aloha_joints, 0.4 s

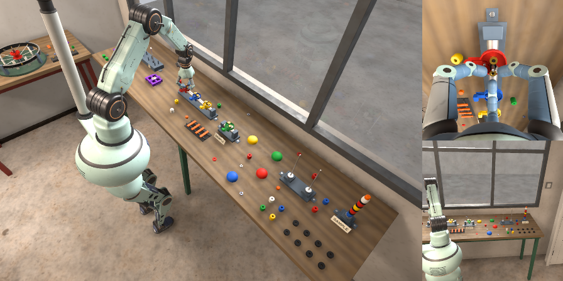R joints -18 41 96 -3 37 51, 499 167 79, 1 0 -100, 86 -51 1, 21, tips 0 -19 132, 16 9 132, -16 9 132. Torso joints 301. Base. Camera -192 -851 1021, 42 49 -76, 76 -65 0
[-0.314, 0.707, 1.674, -0.055, 0.648, 0.895, 0.15, 0.000, -0.019, 0.132, 0.016, 0.009, 0.132, -0.016, 0.009, 0.132, 0.301, 0.000, 0.000, 0.000]

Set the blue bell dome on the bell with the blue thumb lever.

[-0.316, 0.656, 1.674, -0.052, 0.697, 0.893, 0.15, 0.000, -0.019, 0.132, 0.016, 0.009, 0.132, -0.017, 0.009, 0.132, 0.301, 0.000, 0.000, 0.000]
